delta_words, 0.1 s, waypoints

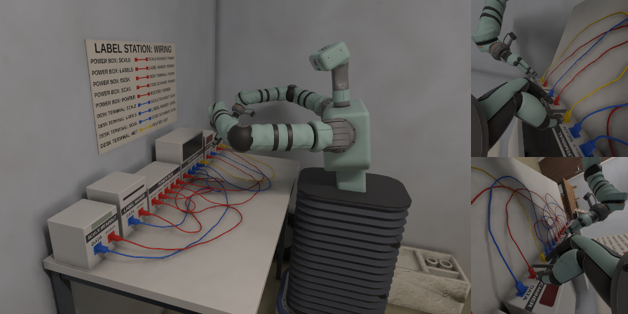R -18 412 1490, -38 92 6, -17 -1 -99, 15, tips 13 20 105, 13 58 106, 5 37 60. L -72 413 1314, -34 93 14, -36 1 -93, 14, tips 13 -21 104, 13 -59 105, 5 -37 62. Base. Camera 574, 1 34 94, 100 -4 0

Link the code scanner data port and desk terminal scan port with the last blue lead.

R right 9 up 11 near 3 tipaway 0 open 1t501500500i500500500m500500501 L right 10 up 13 near 3 ccw 1 tipright 1 open 1t500500500i500499500m500501499 B500500500
